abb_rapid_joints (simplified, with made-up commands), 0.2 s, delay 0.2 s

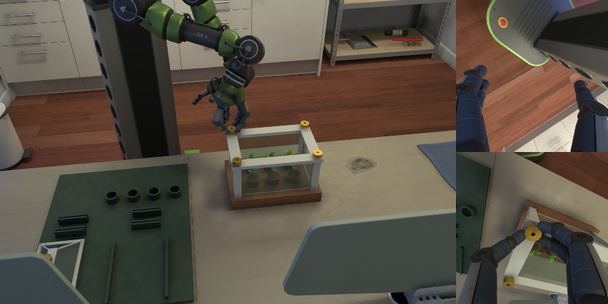R joints -41 28 51 -31 -104 -51, 495 61 927, 1 1 -100, -2 100 1, 16, tips 0 -17 144, 12 17 145, -12 15 145. L joints 34 -10 45 0 -95 0, 78 218 704, -28 -20 -94, -77 -53 34, 126, tips 0 75 145, 12 -74 147, -12 -74 147. Torso joints 825. Base. Camera 1343 -454 1640, -67 40 -63, 53 85 -3
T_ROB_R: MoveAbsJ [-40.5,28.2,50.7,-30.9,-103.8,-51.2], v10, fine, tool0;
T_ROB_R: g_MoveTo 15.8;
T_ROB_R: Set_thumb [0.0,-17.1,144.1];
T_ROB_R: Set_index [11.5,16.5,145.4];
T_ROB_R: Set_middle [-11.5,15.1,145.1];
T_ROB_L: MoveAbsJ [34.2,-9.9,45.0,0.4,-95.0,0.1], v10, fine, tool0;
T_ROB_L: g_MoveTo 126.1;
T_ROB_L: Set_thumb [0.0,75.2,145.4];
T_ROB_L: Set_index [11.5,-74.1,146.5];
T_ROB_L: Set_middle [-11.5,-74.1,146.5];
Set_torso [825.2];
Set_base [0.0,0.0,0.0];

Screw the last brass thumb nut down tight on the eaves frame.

T_ROB_R: MoveAbsJ [-34.3,37.0,35.6,-0.4,-112.6,-0.5], v800, fine, tool0;
T_ROB_R: g_MoveTo 1.3;
T_ROB_R: Set_thumb [0.0,-8.8,141.2];
T_ROB_R: Set_index [11.5,11.3,143.7];
T_ROB_R: Set_middle [-11.5,12.1,143.5];
